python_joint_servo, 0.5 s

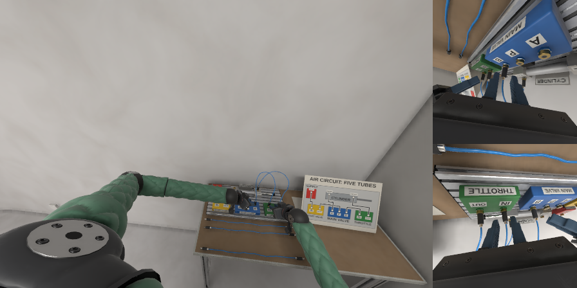R joints 18 17 -36 96 31 -51 -10, 790 21 103, 54 53 -65, -70 71 -1, 24. L joints 42 49 -77 105 22 -32 41, 750 154 104, 61 -44 -66, 59 81 0, 24. Torso joints 928. Base. Camera 141 49 907, 73 43 -53, 50 -86 0
right.servo_j([0.321, 0.296, -0.637, 1.671, 0.546, -0.889, -0.172])
right.gripper.move(0.024)
left.servo_j([0.736, 0.858, -1.350, 1.831, 0.387, -0.553, 0.721])
left.gripper.move(0.024)
torso.move(0.928)
base.move(0.000, 0.000, 0.000)

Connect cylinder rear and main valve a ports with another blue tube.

right.servo_j([0.434, 0.392, -0.753, 1.729, 0.616, -1.148, -0.313])
left.servo_j([0.932, 0.949, -1.543, 1.936, 0.682, -0.738, 0.507])
